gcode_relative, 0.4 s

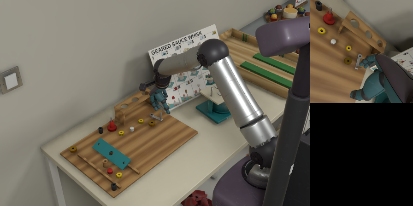R 623 -97 109, -39 -7 -92, 91 -18 -37, 74, tips 15 4 125, 24 92 126, 6 94 125, -9 40 66, -21 39 59. Base. Camera -365 906 1248, 57 -55 -62, -70 -71 -1

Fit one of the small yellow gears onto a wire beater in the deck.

G91 G1 X17.1 Y10.6 Z-5.2 A-1.1 B-5.0 C-13.2 S43.7
M100 (thumb) 0.1 13.6 -0.2
M100 (index) -0.2 -15.1 0.2
M100 (middle) -0.1 -16.2 0.0
